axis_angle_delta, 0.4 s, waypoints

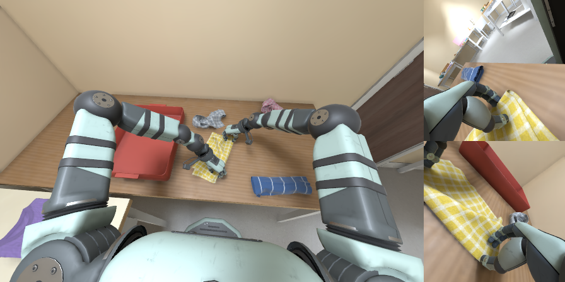R 573 -51 19, 0 0 -100, 29 96 0, 25, tips 12 21 104, 20 59 106, 5 58 105, -8 34 56. L 377 10 19, 0 0 -100, 33 94 0, 25, tips 13 -21 104, 20 -58 105, 5 -58 105, -8 -34 56. Base. Head 5 55. Camera 127 6 638, 57 5 -82, 9 -100 0

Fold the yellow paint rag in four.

right position: 0.0 0.0 -0.2; rotation: 1.00 0.03 0.05 0.5; thumb: 0.0 0.0 0.0; index: 0.0 0.0 0.0; middle: 0.0 0.0 0.0; ring: 0.0 0.0 -0.1
left position: 0.0 0.0 -0.4; gripper: 2.5; thumb: 0.0 0.0 0.0; index: 0.0 0.0 0.0; middle: 0.0 0.0 0.0; ring: 0.0 0.0 0.0
base: 0.0 0.0 0.0
